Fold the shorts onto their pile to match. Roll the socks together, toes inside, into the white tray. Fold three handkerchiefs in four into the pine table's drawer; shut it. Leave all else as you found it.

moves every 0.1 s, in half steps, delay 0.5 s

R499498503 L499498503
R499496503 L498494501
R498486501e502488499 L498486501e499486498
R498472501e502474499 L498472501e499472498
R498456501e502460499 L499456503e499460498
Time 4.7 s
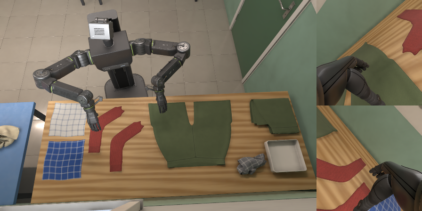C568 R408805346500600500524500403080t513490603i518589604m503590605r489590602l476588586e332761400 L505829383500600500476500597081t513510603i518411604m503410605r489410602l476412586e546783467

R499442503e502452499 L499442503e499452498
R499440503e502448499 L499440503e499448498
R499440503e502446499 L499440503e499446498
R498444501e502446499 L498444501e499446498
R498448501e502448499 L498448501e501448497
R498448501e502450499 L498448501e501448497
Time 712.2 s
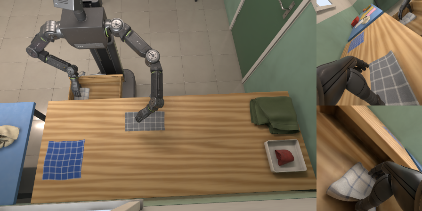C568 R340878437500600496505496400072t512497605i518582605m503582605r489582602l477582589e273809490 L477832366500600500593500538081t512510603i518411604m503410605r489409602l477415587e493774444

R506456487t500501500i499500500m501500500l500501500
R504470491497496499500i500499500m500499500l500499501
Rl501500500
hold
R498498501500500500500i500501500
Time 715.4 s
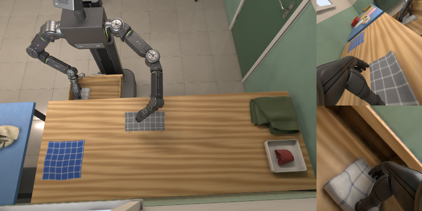C568 R339886436500600496510496401071t513498605i518581606m503581605r489582602l476582589e274809489 L477832366500600500593500538081t512510603i518411604m503410605r489409602l477415587e493774444

R501482502
R502474499
R502468499
R502464499
R503458498
R504448495
R506438491497498499500
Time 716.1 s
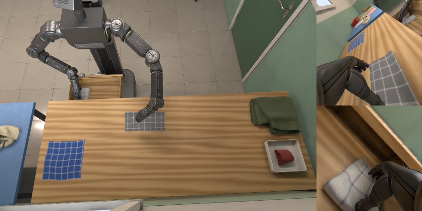C568 R339885436500600496510496401071t513498605i518581606m503581605r489582602l476582589e274809489 L477832366500600500593500538081t512510603i518411604m503410605r489409602l477415587e493774444

R510428489e486482481
R513424487497498499500
R513430487
R510442489
R506464494
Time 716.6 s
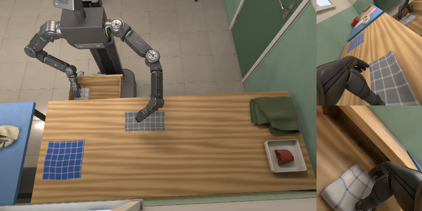C568 R339877435500600496510496401071t513498605i518581606m503581605r489582602l476582589e272807488 L477832366500600500593500538081t512510603i518411604m503410606r489409602l477415587e493774444

hold
hold
hold
hold
hold
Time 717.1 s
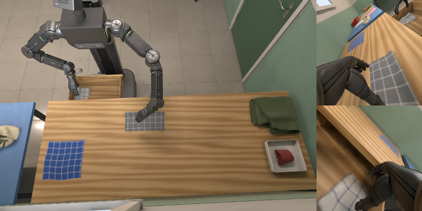C568 R342862433500600495511495401071t513498605i518581606m503581605r489582602l476582589e269804485 L477832366500600500593500538081t512510603i518411604m503410605r489409602l477415587e493774444

R499502498t500502500i500498500m500497500r500497500l500498501
R498506497502500499500t500503500i500499500m500499500r500495500l501496502
R499508494504500500500t500509501i500497501m500498500
R499510494t500504500i500497500m500496500r500495500l500497501
R499510494506502501500t500504500m500495500l500497501
R498512492506502501500i500496499m500495500r500495500l500496501
R499512491507502500500t500503500m500495500
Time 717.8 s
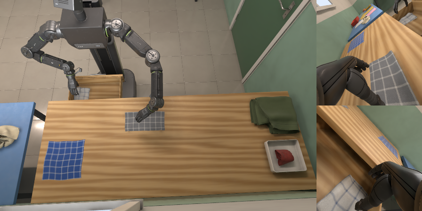C568 R342860432500600495511495401069t513499605i518580606m503580605r489580602l476581590e269804484 L477832366500600500593500538081t512510603i518411604m503410605r489409602l477415587e493774444

R498512489507502500500t500503500i500497500m500495500r500495500l500495500
R498514489507502500500t500503500i500495500m500495500l500497500
R498516489507504500500t500503500i500495500m500495500r500495500l500496500
R498516489507504500500t500503500i500496500m500496500
R499516491507504500500t500503500i500495500m500495500r500495500l500496500
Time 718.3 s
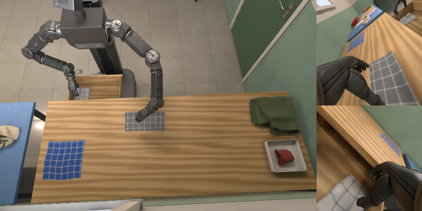C568 R342863430500600499510499401057t513505605i517575605m503575605r489573602l477575592e270805483 L477832366500600500593500538081t512510603i518411604m503410605r489409602l477415587e493774444

R498518492507502500500t500504500i500495500m500496500l500497500
R498518492507502500500t500504500i500495500m500495500r500496500l500495500
R498518492510502501500t500504500i500495500
R499518494510504501500t500504500i500495500m500495500r500495500l500495500
R500520496510504501500t500504500i500495500
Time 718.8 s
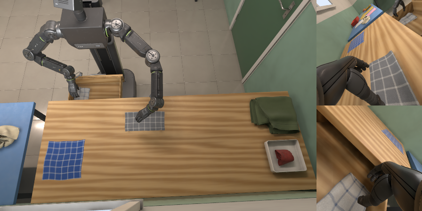C568 R342866428500600504508504400047t513509605i517570605m503567605r489567602l477569592e272806481 L477832366500600500593500538081t512510603i518411604m503410605r489409602l477415587e493774444

R500522496510504501500t500505500
R499524498t500502500i500499500
R500528500504502500500t500507498i500496499m500498499
R498532501t500502500i500499500m500499500
R498536501
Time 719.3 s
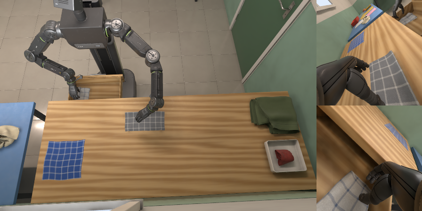C568 R342871426499599512505512401033t513515605i517561605m503560605r489560602l477562592e274809479 L477832366500600500593500538081t512510603i518411604m503410605r489409602l477415587e493774444

R498538501m500501500
R499538503e511508498
R499534503
R498530501
R498524501
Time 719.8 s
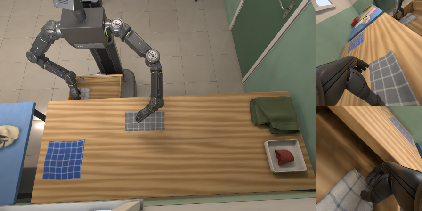C568 R341876426499599515504515401025t513521604i517558605m503558605r489559602l477561592e276811478 L477832366500600500593500538081t512510603i518411604m503410606r489409602l477415587e493774445

R500518500
R501512502
R501510502
R498508501
R498506501
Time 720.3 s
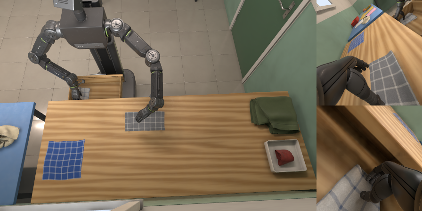C568 R341884426499599515504515401027t513520605i517559605m503559605r489559602l477561592e278813479 L477832366500600500593500538081t512510603i518411604m503410605r489409602l477415587e493774444

hold
hold
R498502508504500500500i501502500
R498502513507500500500
R498500520510500501500
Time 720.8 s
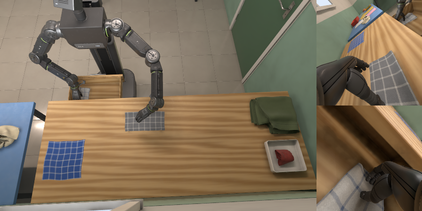C568 R342886425499599515504515401026t513520605i517558605m503559605r489559602l477561592e279814479 L477832366500600500593500538081t512510603i518411604m503410606r489409602l477415587e493774444

R498500523513500502500i500501501
R497500525513500502500
R497500525512500500500
R499502529510500501500
R497502530507500500500
R498502532507500500500
R497502530
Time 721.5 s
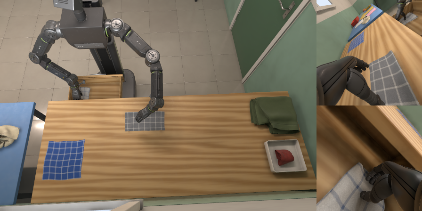C568 R341886428499598519504519402027t513519605i518559605m503559605r489559602l477561592e279813479 L477832366500600500593500538081t512510603i518411604m503410605r489409602l477415587e493774444

R498502527
R499504524
R498504523503498501500
R498504523i499500500
R496504521i500501500
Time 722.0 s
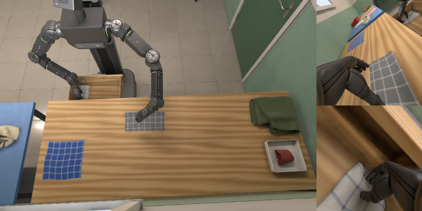C568 R341886434499597525504525403027t513519605i518559606m503559605r489559602l477561592e277812480 L477832366500600500593500538081t512510603i518411604m503410605r489409602l477415587e493774444

R498504520i500501500
R499502517
R499502517i500501500
R499502514
R497502511
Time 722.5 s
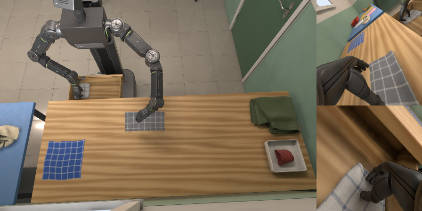C568 R341886438499596527504527404027t513519605i517558605m503559605r489559602l477561592e276812482 L477832366500600500593500538081t512510603i518411604m503410606r489409602l477415587e493774444

R498502508
hold
hold
hold
R499502506500500500500t500498500i501503501m500502501r500502500l500502500
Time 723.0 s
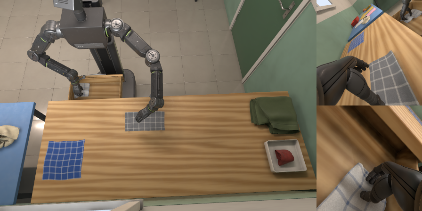C568 R341886441499596527504527404027t513519605i517559605m503559605r489559602l477561592e276811483 L477832366500600500593500538081t512510603i518411604m503410606r489409602l477415587e493774444

R500502507497500499500i501504501m500503501r500503500
R499502510496500500500t500497500i501506501r500504500l500503500
R499502510494500501500m500502500r500502500
R497502511493500500500t500496500i500508501m500504500r500503500l500503500
R499502510493500500500t500499499i500506500m500503499r500501500l500501500
R499502510493500500500t500497500i500508500m500503500r500503500l500503500
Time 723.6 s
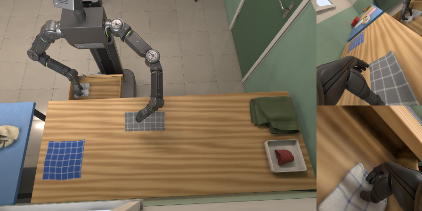C568 R341886441499596527504527404028t513519605i518559605m503560605r489560602l477562592e276811484 L477832366500600500593500538081t512510603i518411604m503410606r489409602l477415587e493774444

R498504508490500499500
R499504506487500498500t500498500i500507500
R499504506484500501500
R499506506484500501500
R499506506484500501500i500503500e500502512
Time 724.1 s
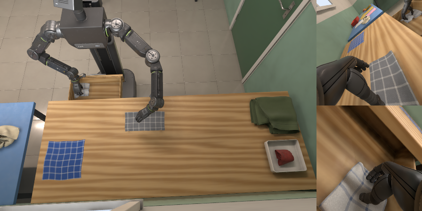C568 R341886443499598521504521402036t513515604i518564606m503564605r489564602l477565592e275811486 L477832366500600500593500538081t512510603i518411604m503410605r489409602l477415587e493774444

R499506506486500499500
R499506506488500500500i500502500
R499504503493500500500i500501500
hold
Ri501500500
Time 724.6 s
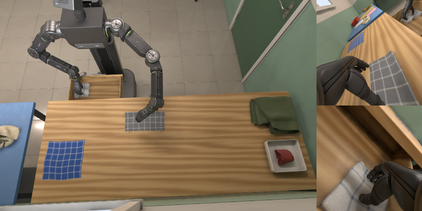C568 R341886443499599511504511401040t512513604i518568605m503565605r489566602l477567592e275811489 L477832366500600500593500538081t512510603i518411604m503410605r489409602l477415587e493774444

hold
Ri500499500
hold
Rt500501500r500497500l500497500
R498502501t501508499i500496500m500498500r500495500l500495500
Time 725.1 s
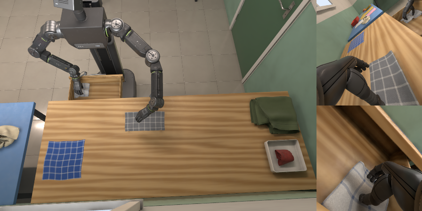C568 R341887443499600505504505400040t512514604i518567605m503565605r489566602l477567592e275811491 L477832366500600500593500538081t512510603i518411604m503410606r489409602l477415587e493774444

Rt501515497i500493499m500496499
Rt501518496i500490499m500495499r500497500l500497500
R499502498502500499500t501515497i500491499m500494499r500497500l500497500
Ri500493499m500495499r500496500l500496500
R499500498m500495500r500495500l500495500
R499500498503500501500t500499501i500497500r500495500l500495500
R499500498i500498500l500497500
R500500496t499494502i500500501m500501500r500500501l500501500
Rt499491502i500501501m500502501r500503500l500503500
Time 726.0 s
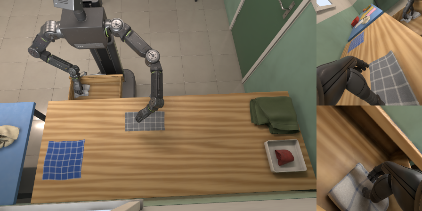C568 R341887443500600505504505400015t514531601i518558604m503559604r489560602l477561592e275811491 L477832366500600500593500538081t512510603i518411604m503410605r489409602l477415587e493774444

Rt499491502i500502501l500504500
R499500498502500499500i500501501m500500501r500501500l500501500
R498500497t500498501
R500500496t500503500r500495500l500495500
Rt501511498i500496499m500498499r500494500l500494500
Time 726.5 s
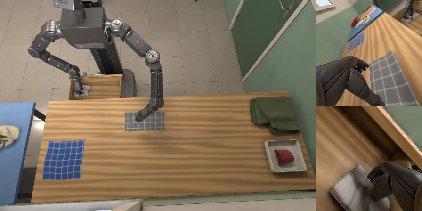C568 R341887442499600507504507400015t513529603i518556604m503556604r489556602l476557592e275811490 L477832366500600500593500538081t512510603i518411604m503410605r489409602l477415587e493774444

R501500497501500502500t501517495i500493498m500496499
R499500498503500501500t501517495i500492498m500495499r500497500l501497500
R499500498i500493498m500496499r500498500l501498500
R499500498m500497499r500497500l500498500
R500500496503500501500t501508497i499493498m500498499l500497500
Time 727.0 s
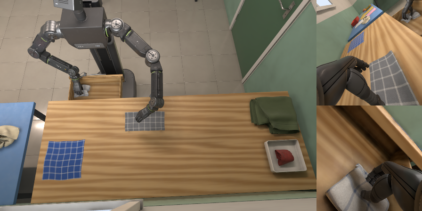C568 R341887441500600507504507400020t513523604i518555605m503556605r489555602l476557592e275811489 L477832366500600500593500538081t512510603i518411604m503410605r489409602l477415587e493774444

Rm500498500r500497500
R500500496503500501500m500498500
Rt501509497i500493498m500498500r500497499l500499500
R499500498503500501500i500492498l500499500
R499500498m500498499
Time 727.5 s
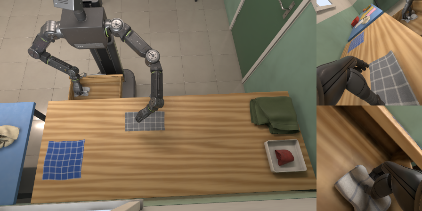C568 R341887441499600509504509400004t513535602i518551604m503552604r489552603l477552592e276811489 L477832366500600500593500538081t512510603i518411604m503410605r489409602l477415587e493774444

R501500497504500500500t501510496m500497499r501497500l500499500
R501500497t501511496i500492497l500499500
R500500496
R499500498502500499500l500499500
R499500498
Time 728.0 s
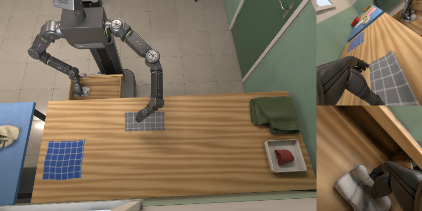C568 R341887440499599510504511401003t514535602i517551605m503550604r489549603l477550592e276812488 L477832366500600500593500538081t512510603i518411604m503410605r489409602l477415587e493774444

hold
Ri499491497
hold
Rm500497499r500497499
Rt501512495
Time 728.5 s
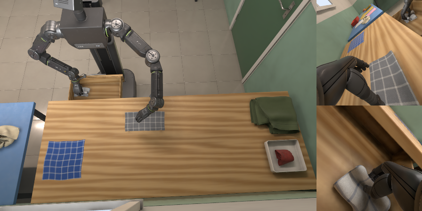C568 R341887439499599513504513401003t514534603i518550605m503549604r490548603l477548592e276812487 L477832366500600500593500538081t512510603i518411604m503410605r489409602l477415587e493774444

Rl500499500
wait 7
R501478494503496501500
R504456491503492501500
R507434484503488501500
R507428481500486500500
R506430480500476500500
R505440481500464500500
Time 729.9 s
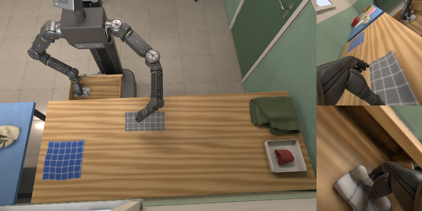C568 R341887439499599513504513401003t514534603i517550605m503549604r489548603l476547592e276812487 L477832366500600500593500538081t512510603i518411604m503410605r489409602l477415587e493774444

R506448482500456500500
R506454482500452500500
R506456482502454499500
R507458484502458499500
R507462484501462497500
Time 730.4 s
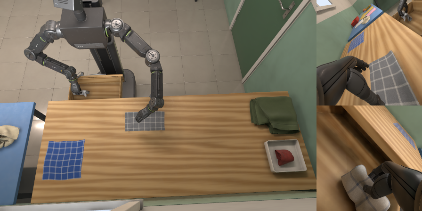C568 R342873435497599514516514402003t514534603i517551605m503549604r489547603l476547592e273808483 L477832366500600500593500538081t512510603i518411604m503410605r489409602l477415587e493774444

R506464482499464498500
R506466482499466498500
R504466483500466500500
R505466485500466500500e493472469
R505466485500466500500
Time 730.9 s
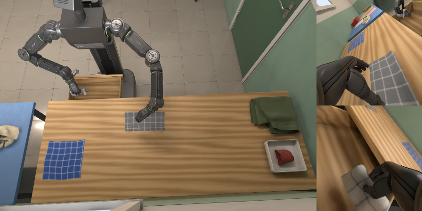C568 R343864431493599513546515413002t514534603i517551605m503549604r489547603l476547592e268800476 L477832366500600500593500538081t512510603i518411604m503410605r489409602l477415587e493774444

R506464487500462500500
R508464486500460500500
R509462488500458500500
R509462488501458502500
R508462490501458502500
